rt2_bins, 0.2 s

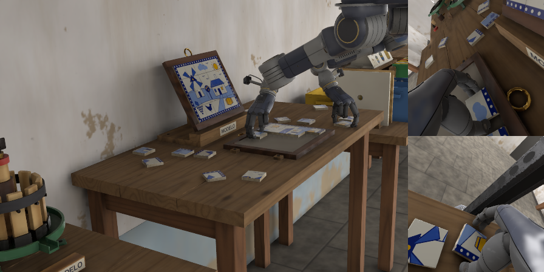R 301 -298 14, -1 0 -100, -96 28 1, 69, tips 15 4 124, 24 89 125, 6 88 125, -10 40 66, -21 39 59. L 507 9 27, 0 0 -100, -1 -100 0, 49, tips 16 -15 124, 24 -79 125, 7 -79 125, -10 -43 56, -22 -42 51. Base. Camera -366 1534 522, 56 -78 -27, -82 -57 -5

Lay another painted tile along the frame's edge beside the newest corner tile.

0 128 128 128 128 128 128 121 129 136 128 128 120 128 128 120 128 128 128 128 128 128 128 128 128 128 128 128 128 161 126 144 132 128 121 129 128 120 130 128 128 128 128 128 128 128 128 128
